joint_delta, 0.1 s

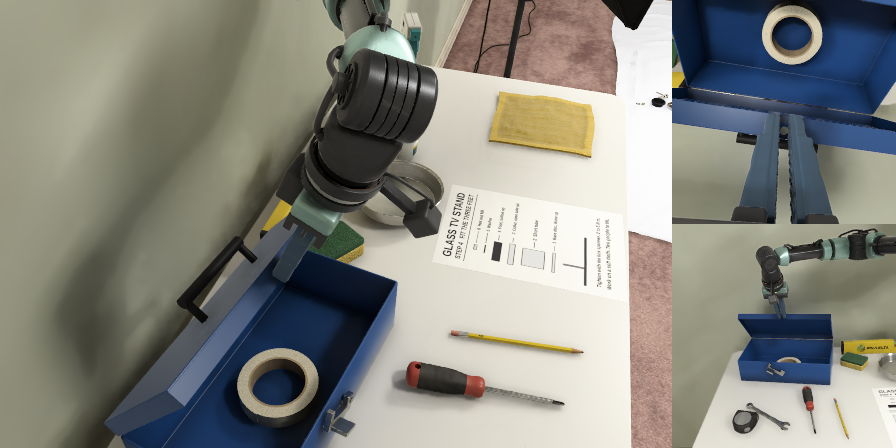R joints 22 83 -88 85 62 -104 115, 557 88 255, 20 -35 -91, 82 57 -4, 7. Torso joints 635. Camera 748 497 711, -39 -64 -67, -85 52 0

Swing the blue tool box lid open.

R519521507485508503421501
